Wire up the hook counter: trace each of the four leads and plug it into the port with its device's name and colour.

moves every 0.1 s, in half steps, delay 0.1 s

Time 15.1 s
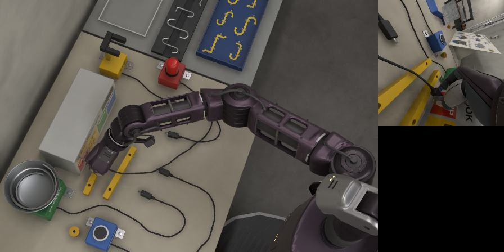C569 R462827350461590519459501409005t513526604i513549605m506538553r491536547l482535543e551784376

R502498499499500498500
hold
hold
hold
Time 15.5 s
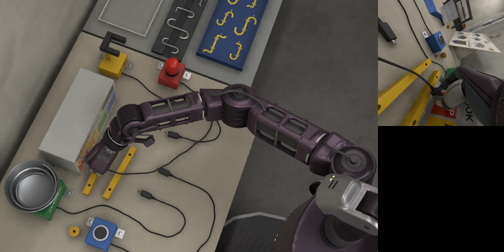C569 R462827350463591518459501409005t513527604i513549605m506538553r491536547l482535543e551784376

R498502497
R494504499
R494504499
R494502499
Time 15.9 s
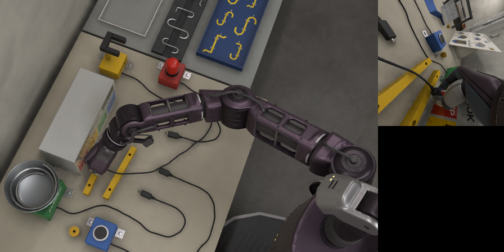C569 R461827350463591518459501409005t513527604i513549605m506538553r491536547l482535543e550784375

R494498499500498500500
R493498500501496502500
R492498503505494506500
R494498502506492515500
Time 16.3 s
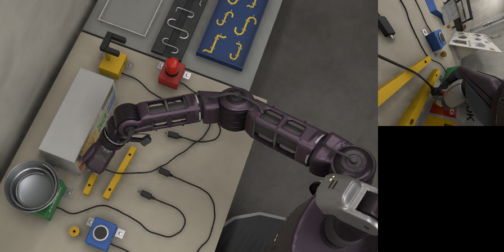C569 R460827351462591518461501408005t513527604i513549605m506538553r491536547l482535543e549784374

R497498502507492520500
R495498504508492521500
hold
R497498502502498506500t498509497
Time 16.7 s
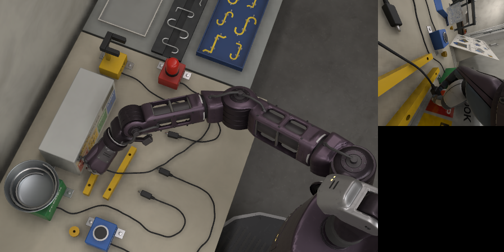C569 R459827351450584519466501406004t516527604i513550605m506538553r491536547l482535543e551786375

hold
Rt496509497
R496500501t496511497i502488496
R492500503502500503500t498519493i504481492m500500501
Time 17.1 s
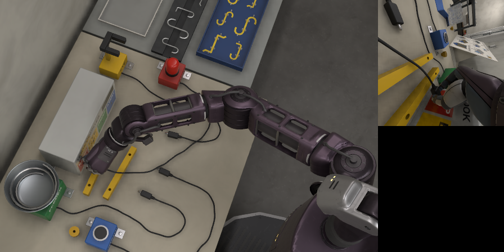C569 R459827351448583519467501406004t516527604i513550605m506538553r491536547l482535543e552786376

R491500504502498506500t499524490i505476488
R488502507503496508500i505475488
R484502509504496509500
R483502510504496509500t498523490m500500499
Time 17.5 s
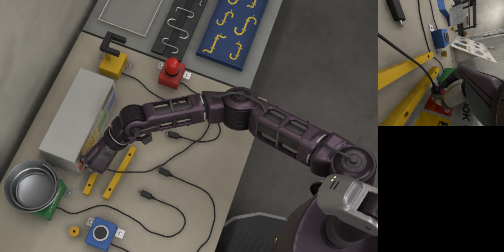C569 R458827351445581519469501405003t516528604i513549605m506538553r491536547l482535543e552787376

R481502512504498509500
hold
R489500508501500504500t499523490
hold
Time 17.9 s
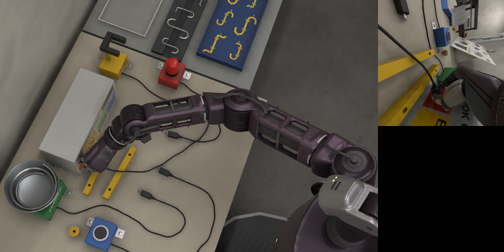C569 R457827352441578519471502404003t517529604i514550605m506538553r491536547l482535543e552788375

hold
R495502504t498521492i504476489
R500500500t497519493i503478490
R504500499t497517494i503480492
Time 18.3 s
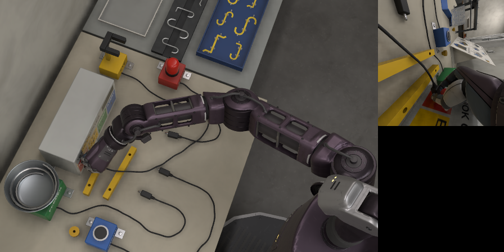C569 R457827352440578519471501404003t517529604i514550606m506538553r491536547l482535543e552788375

R506500498t498516494i503481492
Rt498515494
Rt499515495i503482493
Rt499514495
hold
Rt500511496i503487495
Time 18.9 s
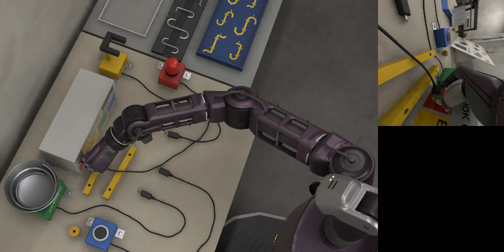C569 R457827352440578519471501404003t515528604i513550606m506538552r491536547l482535543e553788377

R502496499t500504499i501495499
R502494499t500499500i500501500
R505484496t500497500i499503500
R510472493t500495500i499504499
R523464488t498489500i499511499m500499504r500500501l500500502
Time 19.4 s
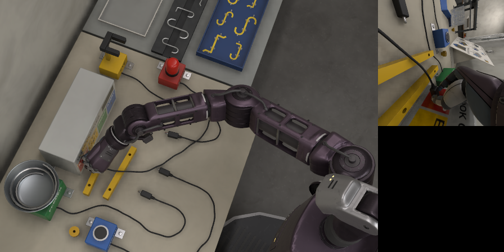C569 R458825352440578519471501404007t515526604i513553606m506538552r491536547l482535543e553788377

R537460480501502502500t498492500i500508499r500499505l500499503
R559466468502504503500t498495500i500505500m500499506r500500504l501498505
R576476458501506504500m500499506r500499503l501499504
R588490454500508507500m500500505r500500502l500500502
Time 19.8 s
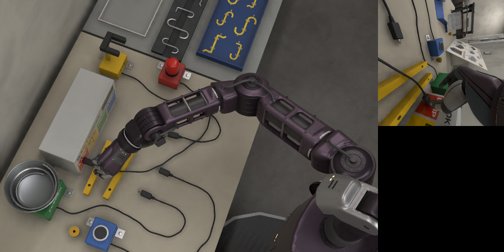C569 R467818347439577522469502405019t514518604i513562605m506536558r491535551l482533547e559785384

R594502449500510507500l500500501
R590514450502508506500t499500500r500500502l500500501
R582520453502508506500m500500501
R570530460502508506500r500500502l501500501
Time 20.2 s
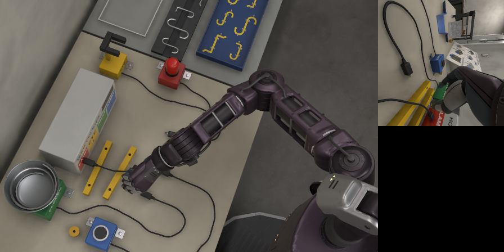C569 R486819338437573526463501407019t513517604i512562605m506537562r491535553l482533549e570790390

R556538468501506504500e543574480
R539542478500504503500e540574473
R524542485501502502500r500499501l500500501e534564472
R513536490e525544476
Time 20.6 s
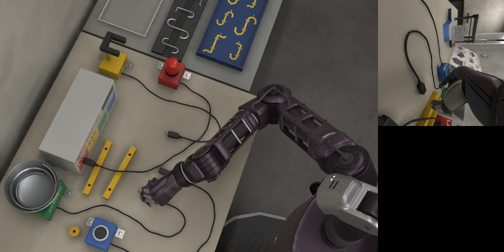C569 R497827332436571529459500409019t512517604i512562605m506536562r491535555l482533550e579805387

R505528494e517530482
R502516499
hold
R499500498
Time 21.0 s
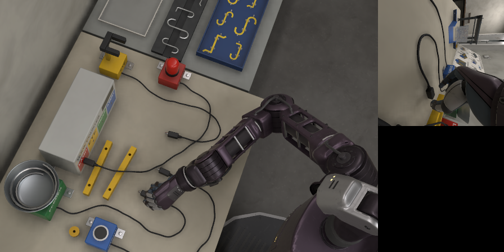C569 R498831332436571530459501409019t512517604i512562605m506536562r491534556l482533550e583811383

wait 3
R496508498t500504500i500495500
R493518500e508518487
R493522500t500504500i500494500e510524483
R496520498t500503500i500494500e511520484
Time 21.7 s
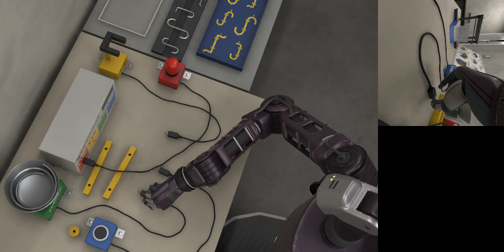C569 R497833332436571530459500409015t513520604i513558605m506536562r491534556l482533550e583813382

R498514497t500503500i500494500e506512491
R499508498t500503500i501494500e505506496
R499502498498500501500t500504500i501494500e503502500
Ri501494500e501500502
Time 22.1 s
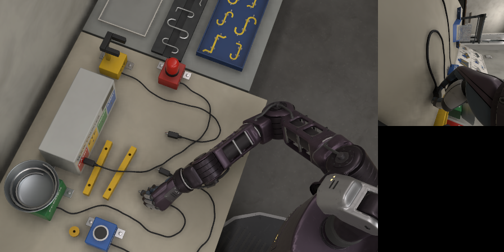C569 R497836332436571530459501409008t513523604i513552606m506536562r491534556l482533550e584816380

Rt500499500i500497499
Rt501504499i501494498r500500499l500500499
Rt501509497i501491496m500500497r500500497l501500498
Rt501510497
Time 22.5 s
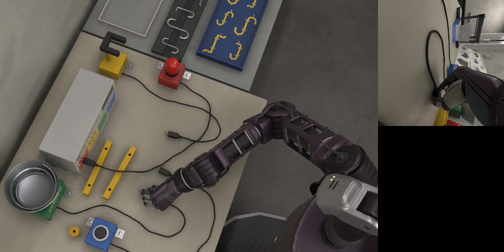C569 R497836332435571529459500409006t513523604i513548605m506536562r491534555l482533550e585816380

R500496497t501510497l501500498
R500478497m500500497r500500498l501500498
R499456498t500509498r500500498
R498436501m500500497r500500498l500500498e475472514
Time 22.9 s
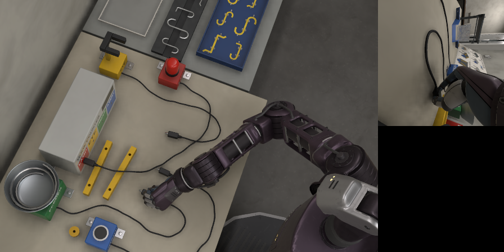C569 R497835332435571529459499409005t513525604i513548605m506537559r491534553l482533548e584815380

R498420501e469462518
R498406504t501509498m500500497r500500498l500500498e463454520
R496398505e460448520
R494396512e460440520
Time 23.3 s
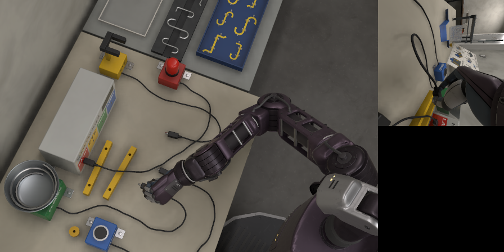C569 R496819333435570529459500409005t512525604i513548605m506537556r492533550l482533546e578808384

R492396516502498499500m500501498r500501498l500501498e464434522
R489396526e470432523
R485400534500498500500e480420530
R480410547500498500500e498416537
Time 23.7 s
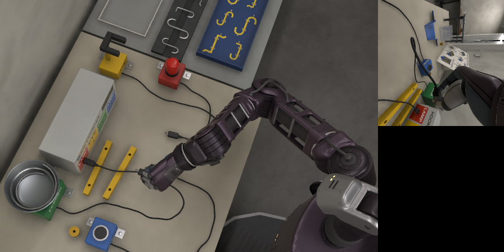C569 R495797337435571529460500409005t512525604i513548605m506538553r492534548l482534544e571795388

R475422564500498500500e504428529
R470450577500498500500r500501499l500501500e514458522
R466476588
R462502593501498502500
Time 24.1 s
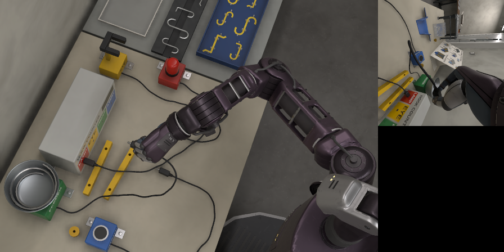C569 R490781349435571527461500408005t512525604i513548605m506538553r492534548l482534543e571781394

R463526590501496502500
R466552578
R472570563500498500500
R478588544
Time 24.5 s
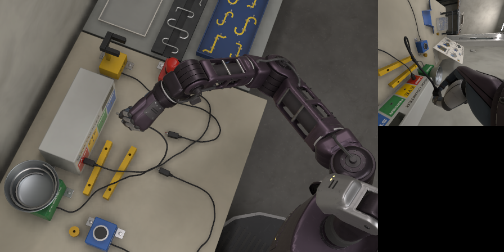C569 R482786368434571526463500407005t512525604i513548605m506538553r492535547l482535543e574782396

R484596525
R489600508
R492598503
R491586502
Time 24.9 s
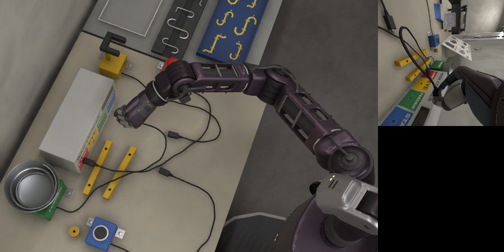C569 R478806375434571525464500407005t512525604i513548605m506538553r492535547l482535543e576791393

R490576503
R488560501
R487548502
R485534504
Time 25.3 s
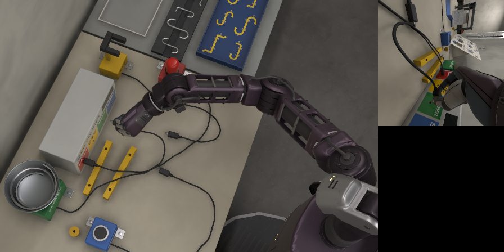C569 R476822376434571525464500407005t512525604i513548605m506538553r492535547l482535543e577799390

R485522504
R491510502
hold
hold
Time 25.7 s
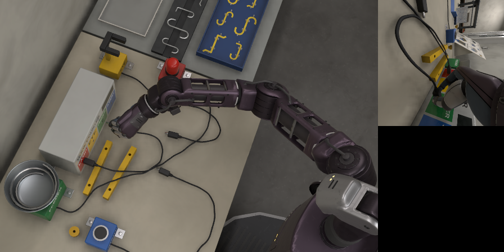C569 R473828377434571525464500407005t512525604i513548605m506538553r492535547l482535543e574800387

hold
R500498497
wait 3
R500498497500498500500
R499496498
hold
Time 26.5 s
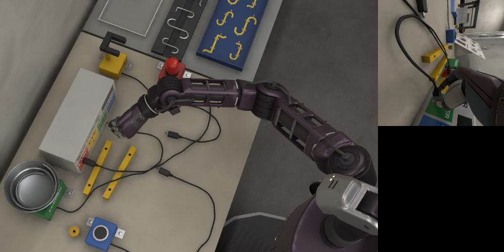C569 R473828377434571525464500407005t512525604i513548605m506538553r492535547l482535543e574800387

hold
hold
R497498500500500497500
R493498500499500496500
R488498501
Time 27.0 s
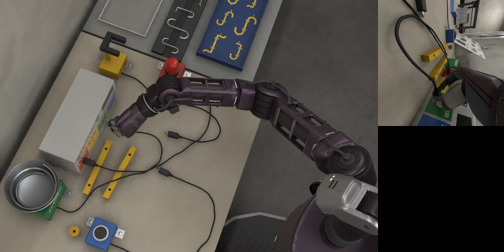C569 R473827378435572525464500407005t512525604i513548605m506538553r492535547l482535543e573800387

R488498501499496498500
R491498502500494500500
R492498503500492500500t502509498i501492498r500501500
R492498503500492500500
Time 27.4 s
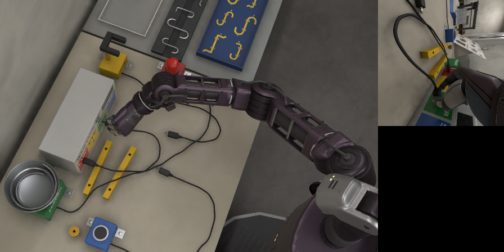C569 R471828378435572523467500406005t513525604i513548605m506538553r492535547l482535543e570798386

R491498502500492500500
hold
hold
hold
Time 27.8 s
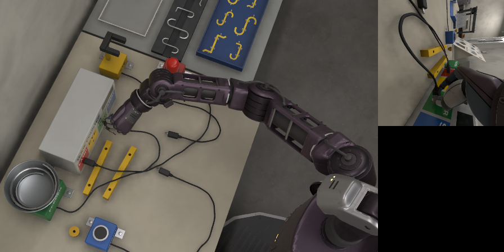C569 R470827379434573519472500404005t515526604i513549606m506538553r492536547l482535543e568798385

R494500502502498503500t498510497i502488496
R491502504504498505500t499518493i504480491m500500501
R486502505503496508500t500523490i505476488
R485502506504496509500i505476488
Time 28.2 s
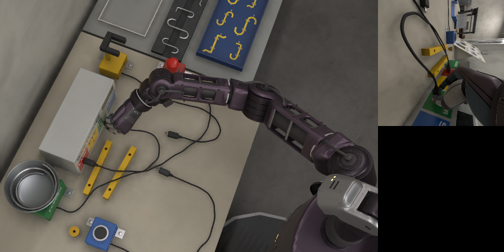C569 R469827379432571519473500404004t515527604i513548606m506538553r492536547l482535543e568798385

R482502509504496509500i505476488m500500499
R482502509504496509500t498522491
hold
hold
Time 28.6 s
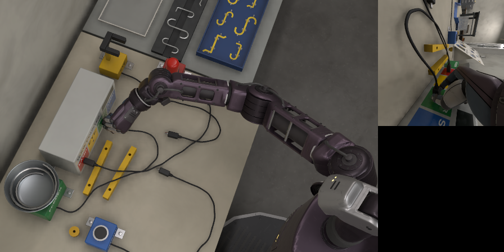C569 R468827380428567518477501403003t517528603i513549606m506538553r492536547l482535543e567798384

R488500507500502503500t496521492
Rt499521491i505475487
hold
R489500506t498520492i504476488
R496500501t497517494i504478490
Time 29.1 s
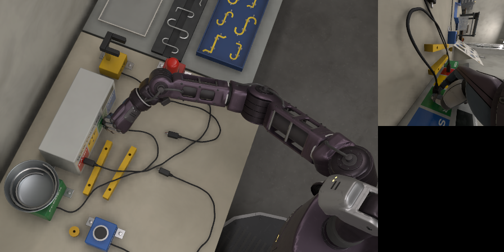C569 R468827380427566518477501403003t518528603i514549606m506538553r492536547l482535543e567799384

R502500499t497515495i503479491
R505500496t497515495i503481492
R505500496t498514495i503482492
R505498496i503482493
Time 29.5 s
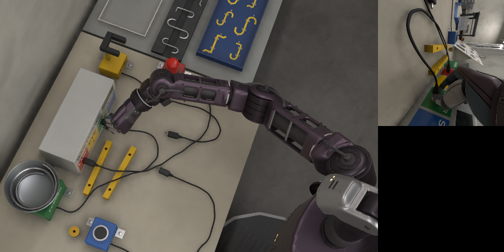C569 R468828380427566518476501403003t516527604i513549606m506538553r492536547l482535543e569799384

Rt499514495i503483493
Rt499513496
hold
Rt499510497i502487495
R503496498t500504499i501496499
R503492498t500499500i500501500
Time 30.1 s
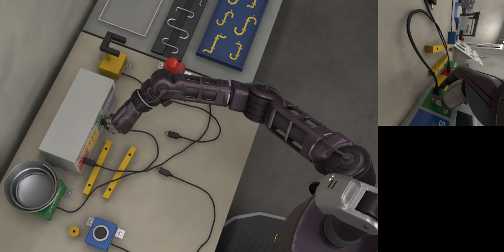C569 R468828379427566518476501403004t516527604i513549606m506538553r492536547l482535543e569799385

R506482498t500497500i499503500
R512472496t500495500i499505500
R527464492t498490500i499512499m500499504r500500501l500500501
R543462490t498494500i500510499r500498505l501498505
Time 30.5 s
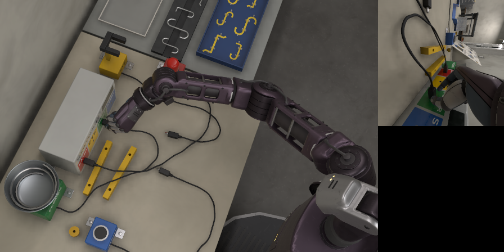C569 R470823379427566519476501403010t516523604i513554606m506538553r492536547l482535543e570799386

R568466491500500497500i500506499m499499507r500499504l500499503
R587476490498500494500t498499500l501498503
R602490489498500494500m500500505r500499503l500499502
R606500488498502494500l501499502
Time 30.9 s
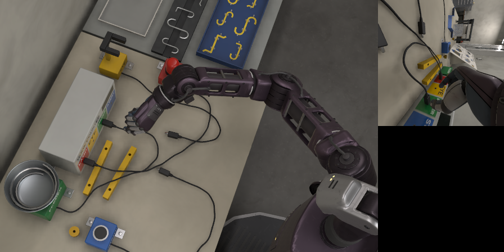C569 R485817378429567519475501403019t513517604i512562605m505536560r492535551l482533547e583798393

R604510489498502494500m500500502r500499503
R597518490498500494500l500500501
R584528492498500494500l500500501
R567536492r500500501
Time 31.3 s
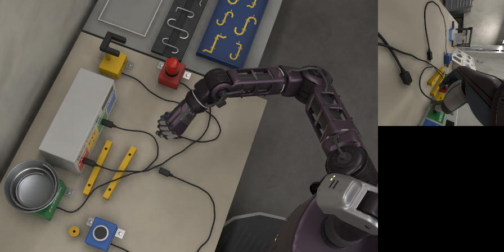C569 R507820376431570519474501403019t513517604i512562605m505536562r492533555l482532549e603797398

R548542494498500497500
R529542496
R515536496
R506530498
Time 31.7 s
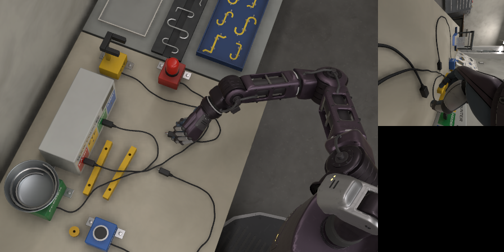C569 R516828375433572518474500403019t513517604i512562605m505536562r492533555l482532550e614798398

R502518499
hold
hold
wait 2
R497508500t500504500i500496500
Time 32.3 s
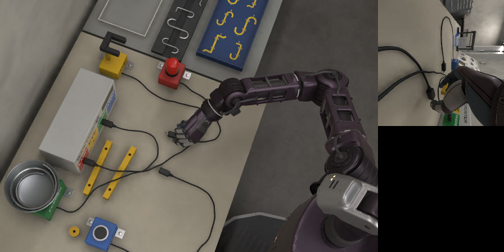C569 R516832375433572518474500403019t513517604i512562605m505536562r492533555l482532550e615799397

R493518500
R491522502t500504500
R493518500t500503500i500496500
R497512500t500503500
